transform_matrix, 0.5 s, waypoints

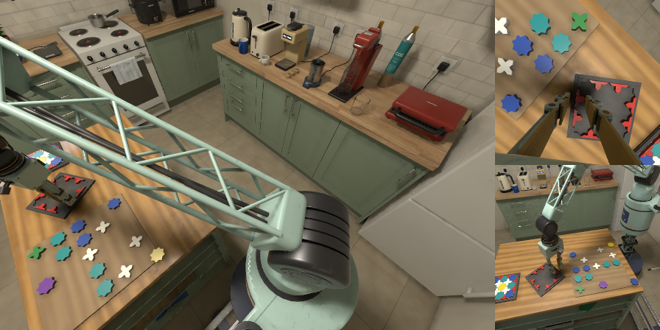R 836 481 62, 1 2 -100, 83 55 2, 42. Base. Camera 34 161 821, 43 -40 -81, -68 -73 0
matrix: -0.555 0.832 0.010 0.836 0.832 0.555 0.019 0.481 0.010 0.019 -1.000 0.062; gripper: 0.042
base: 0.000 0.000 0.000

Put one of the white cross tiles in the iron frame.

matrix: -0.518 0.855 -0.003 0.651 0.855 0.518 0.004 0.424 0.005 -0.001 -1.000 0.069; gripper: 0.048
